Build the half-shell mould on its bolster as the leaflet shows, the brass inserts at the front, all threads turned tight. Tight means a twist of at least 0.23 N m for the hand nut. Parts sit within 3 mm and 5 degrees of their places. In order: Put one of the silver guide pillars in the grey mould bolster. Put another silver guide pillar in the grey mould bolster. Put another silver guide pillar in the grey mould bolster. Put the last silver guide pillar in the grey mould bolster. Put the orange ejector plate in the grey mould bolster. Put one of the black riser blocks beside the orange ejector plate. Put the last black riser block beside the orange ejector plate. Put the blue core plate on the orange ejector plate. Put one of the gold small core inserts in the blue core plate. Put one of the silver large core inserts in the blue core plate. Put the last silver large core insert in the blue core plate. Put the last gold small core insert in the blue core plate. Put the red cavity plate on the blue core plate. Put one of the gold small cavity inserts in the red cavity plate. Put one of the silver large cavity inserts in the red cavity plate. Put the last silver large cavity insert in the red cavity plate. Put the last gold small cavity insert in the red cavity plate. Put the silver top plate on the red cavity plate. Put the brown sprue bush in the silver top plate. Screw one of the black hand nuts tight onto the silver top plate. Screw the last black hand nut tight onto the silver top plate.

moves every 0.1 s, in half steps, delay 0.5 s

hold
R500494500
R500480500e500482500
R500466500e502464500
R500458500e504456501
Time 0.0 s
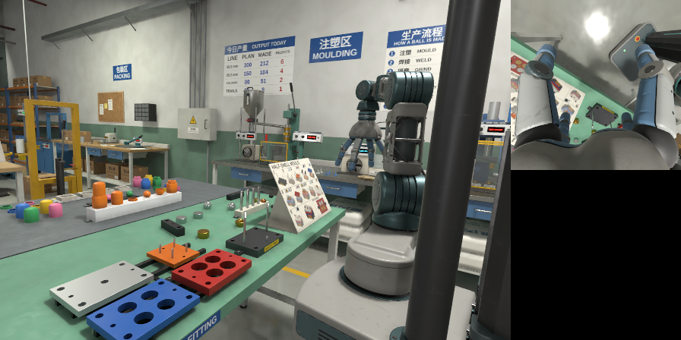C508 R598531508500600500435500424160t500407658i593500658m500593658r407500658e597474439

R500466500e502464500
R500480500e500480500
R500494500
hold
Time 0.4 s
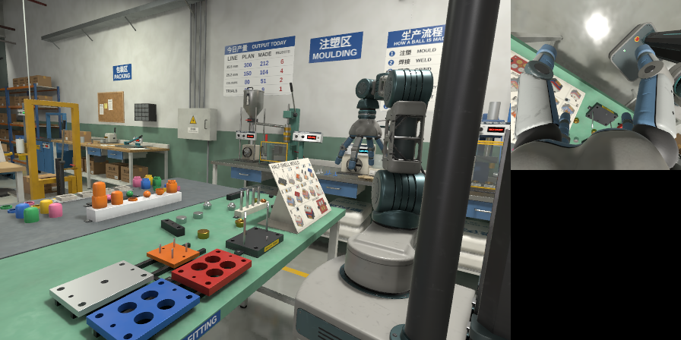C508 R598527508500600500435500424160t500407658i593500658m500593658r407500658e596471439

hold
hold
B498500498
B489500488
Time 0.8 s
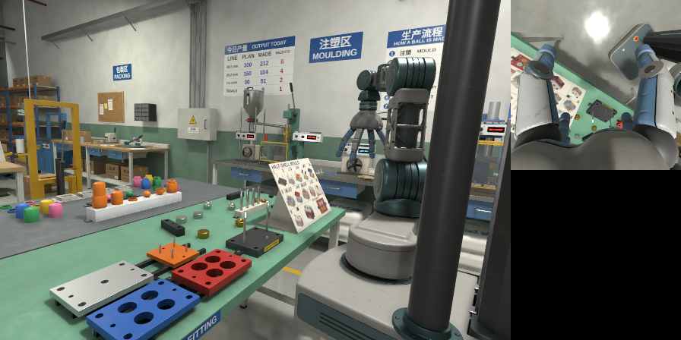C508 R598522508500600500435500424160t500407658i593500658m500593658r407500658e597466439

B476501471
B463502454
R509500495 B452503443
B445503437
B441503433
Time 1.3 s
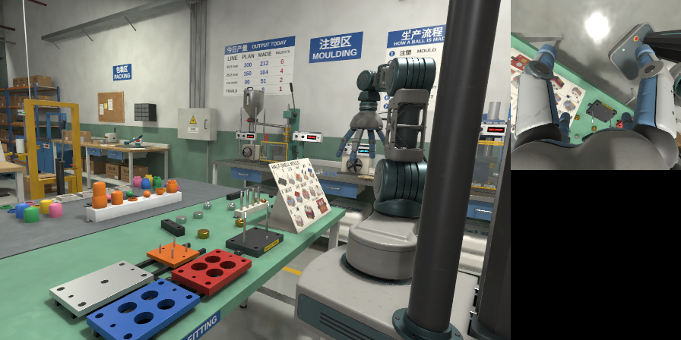C508 R603523506500600500433500426160t500407658i593500658m500593658r407500658e598466438

B441504433
B445503437
B453503447
B464502459
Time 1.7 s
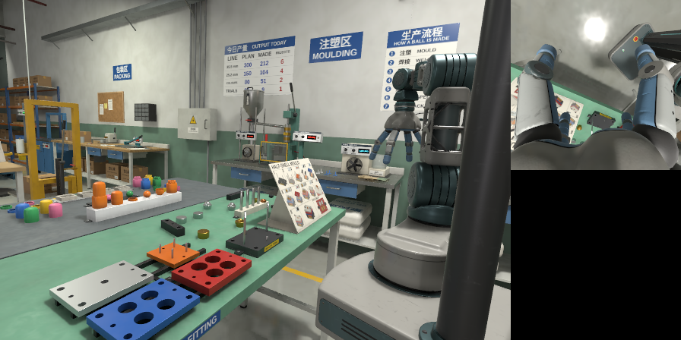C508 R634522488500600500422500437160t500407658i593500658m500593658r407500658e620466421

B477501474
R495500505 B491500490
B503500493
B514500483
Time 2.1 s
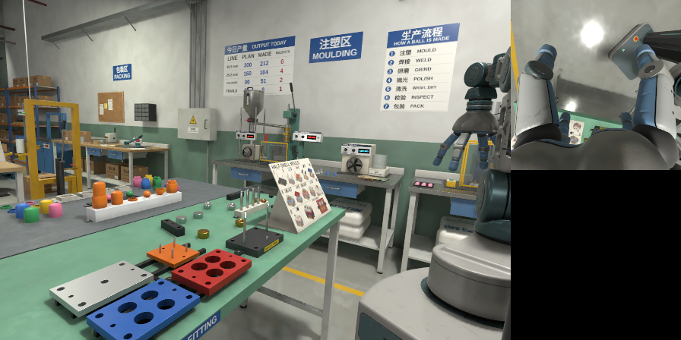C508 R670522459500600500412500453160t500407658i593500658m500593658r407500658e643466396

B524500468
R502500500 B533499454
B541498444
B548497436
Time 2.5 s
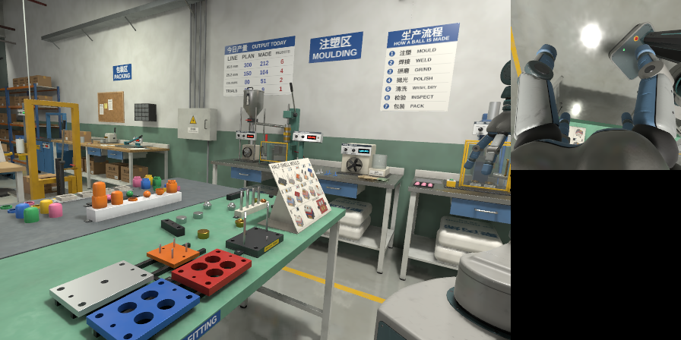C508 R677523452500600500410500457160t500407658i593500658m500593658r407500658e647466389

B553497431
R500500500 B557496426
B560496423
B561495422
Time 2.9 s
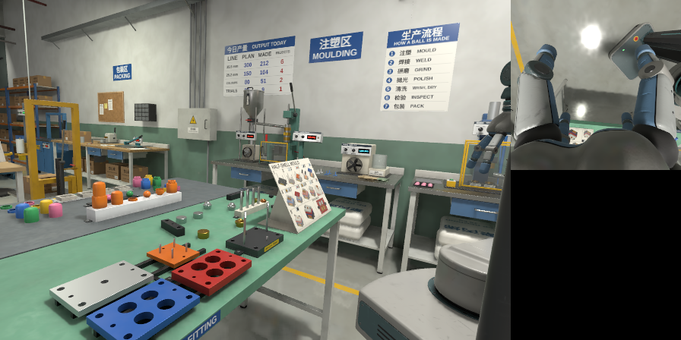C508 R685522456500600500404500471160t500407658i593500658m500593658r407500658e647466397

B560495424
B557496428
B553496436
R500500500 B547497442
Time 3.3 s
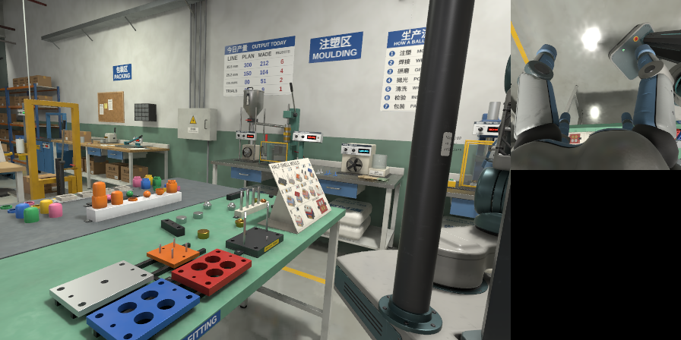C508 R699522461500600500400500493160t500407658i593500658m500593658r407500658e648466412

B540497450
B532498461
B523499473
B513499486
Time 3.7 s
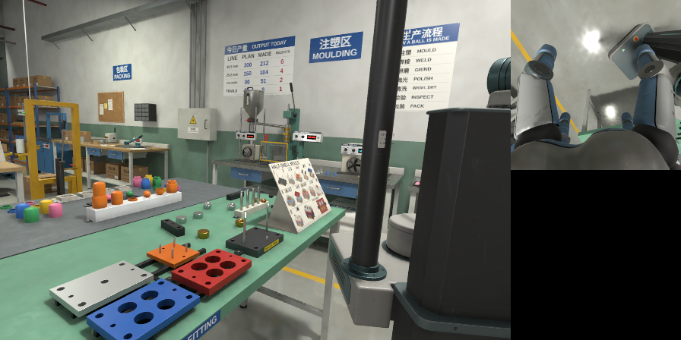C508 R713522464500600500401500514160t500407658i593500658m500593658r407500658e653466426

R498498502 B506499497
B509499509
B520500524
B534500540
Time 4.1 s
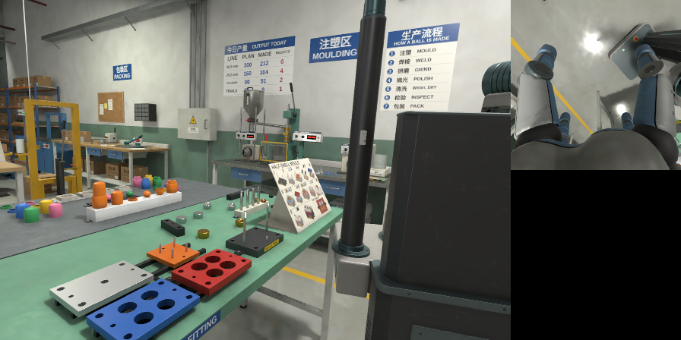C508 R721523464500600500403500525160t500407658i593500658m500593658r407500658e658466434

R501500508 B545502554
B553503563
B559504570
B563504572
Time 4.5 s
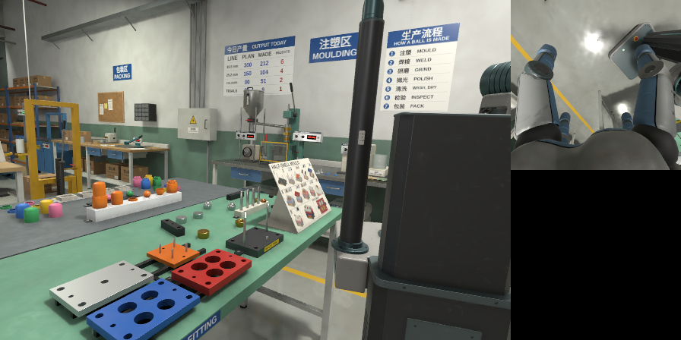C508 R721522474500600500402500521160t500407658i593500658m500593658r407500658e659466440

R498500502 B564504574
B562505572
R498498500 B558504567
B551503557
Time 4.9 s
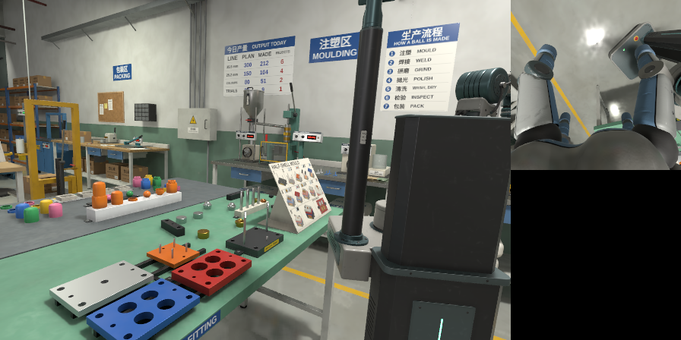C508 R714523518500600500400500503160t500407658i593500658m500593658r407500658e659466471

B542503545
B531502535
R503500496 B518501519
R503500494 B507501505
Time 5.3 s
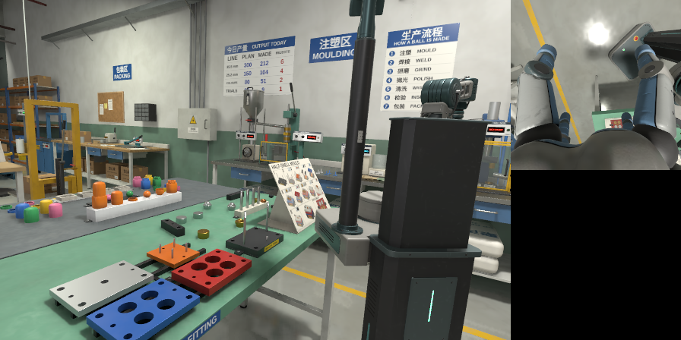C508 R696522565500600500402500482160t500407658i593500658m500593658r407500658e652466508

R505500493
hold
hold
hold
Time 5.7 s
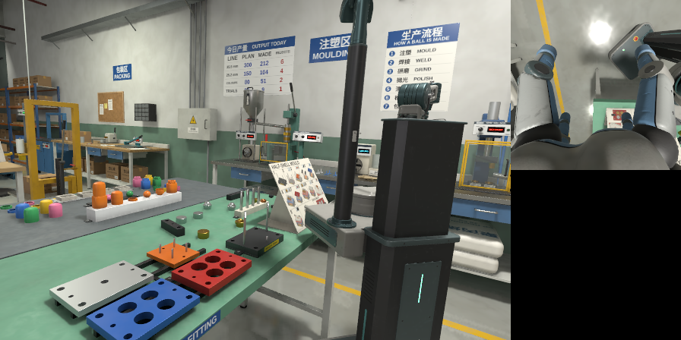C508 R685522584500600499404500473160t500407658i593500658m500593658r407500658e646466527

hold
B500500500
hold
hold
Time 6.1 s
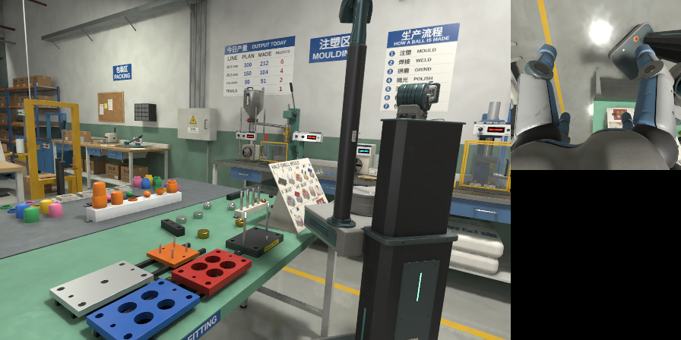C508 R686522583500600500404500474160t500407658i593500658m500593658r407500658e646466527

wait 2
R486500500t500507500i493500500m500493500r507500500
R469500501t500512500i488500500m500488500r512500500e505500483
R441500501t500511500i489500500m500489500r511500500e517502468
R417504499t500511499i489500499m500490499r511500499e518502464
R397506500t500511500i489500500m500489500r511500500e509502467
R384508504t500511500i489500500m500489500r511500500e502504474
R380510502500502502500t500512500i488500500m500489500r511500500e495504483
R381510500t500511500i489500500m500489500r511500500
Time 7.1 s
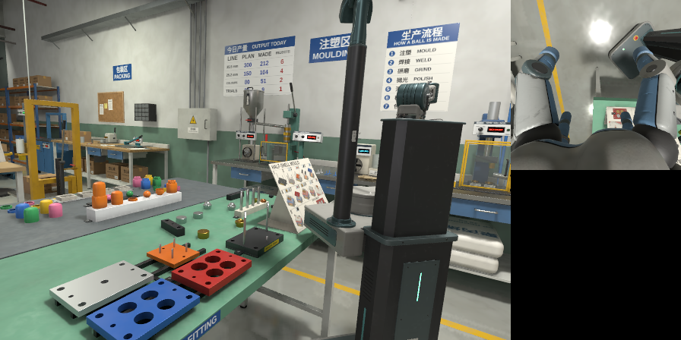C508 R680522583500600500404500474146t500418658i583500658m500583658r417500658e647466523

R380510502t500512500i489500500m500489500r511500500
R382510504t500512500i489500500m500489500r511500500
R382508502t500512500i489500500m500489500r511500500
R382508502t500512500i488500500m500489500r511500500
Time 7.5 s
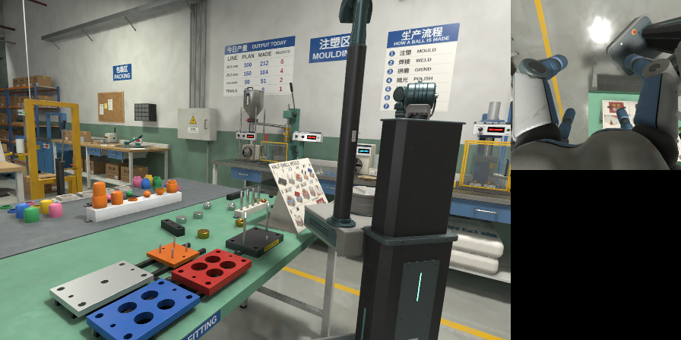C508 R657522584501600500403501474120t500431658i571500658m500571658r429500658e648467518

R380508502t500512500i488500500m500488500r512500500
R382506502500502502500t500512500i488500500m500488500r512500500
R382504502t500513500i487500500m500487500r513500500
R382506502t500513500i487500500m500487500r513500500
